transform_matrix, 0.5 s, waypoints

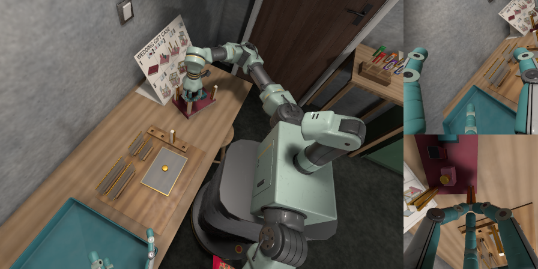R 443 -331 153, 0 0 -100, -39 92 0, 8, tips 0 -12 147, 10 6 147, -10 6 147. L 459 337 322, 68 -73 -7, -73 -68 -10, 142, tips 0 82 147, 71 -41 147, -71 -41 147. Camera 332 302 928, 1 -50 -86, -96 -24 13
right matrix: -0.921 -0.390 0.000 0.443 -0.390 0.921 0.005 -0.331 -0.002 0.005 -1.000 0.153; gripper: 0.008; thumb: 0.000 -0.012 0.147; index: 0.010 0.006 0.147; middle: -0.010 0.006 0.147
left matrix: -0.025 -0.730 0.683 0.459 -0.121 -0.676 -0.727 0.337 0.992 -0.101 -0.071 0.322; gripper: 0.142; thumb: 0.000 0.082 0.147; index: 0.071 -0.041 0.147; middle: -0.071 -0.041 0.147

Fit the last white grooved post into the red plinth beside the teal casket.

right matrix: -0.921 -0.390 0.000 0.443 -0.390 0.921 0.004 -0.325 -0.002 0.004 -1.000 0.163; gripper: 0.025; thumb: 0.000 -0.023 0.147; index: 0.020 0.011 0.147; middle: -0.020 0.011 0.147
left matrix: -0.026 -0.730 0.683 0.458 -0.121 -0.676 -0.727 0.337 0.992 -0.101 -0.071 0.322
